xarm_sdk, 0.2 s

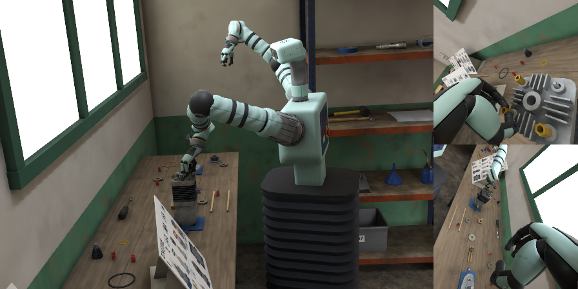R 440 -439 551, 8 -3 -100, 34 94 0, 12, tips 14 22 91, 14 57 92, 6 36 63. L 412 236 222, 0 0 -100, -28 -96 0, 1, tips 15 -29 89, 15 -48 91, 6 -38 53. Base. Camera -304 1953 886, 31 -91 -28, -95 -31 -7
right.set_servo_cartesian([440.3, -439.5, 550.8, 179.9, 5.0, 160.2])
right.set_gripper_position(122)
right.move_thumb(14.4, 22.3, 90.8)
right.move_index(14.3, 56.7, 91.8)
right.move_middle(5.6, 36.3, 62.6)
left.set_servo_cartesian([411.9, 236.2, 221.6, 179.9, 0.0, -16.3])
left.set_gripper_position(14)
left.move_thumb(15.1, -28.7, 89.5)
left.move_index(15.4, -47.5, 91.4)
left.move_middle(5.5, -37.7, 53.2)
base.move(0.0, 0.0, 0.0)

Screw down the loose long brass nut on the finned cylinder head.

right.set_servo_cartesian([440.4, -438.9, 550.9, 179.9, 5.1, 160.2])
right.set_gripper_position(123)
right.move_thumb(14.7, 21.5, 90.4)
right.move_middle(5.7, 36.3, 61.8)
left.set_servo_cartesian([411.7, 236.7, 222.3, 180.0, 0.1, -43.8])
left.set_gripper_position(0)
left.move_thumb(15.1, -35.6, 87.5)
left.move_index(16.4, -40.4, 88.3)
left.move_middle(5.5, -37.7, 52.7)
base.move(0.0, -0.1, 0.0)
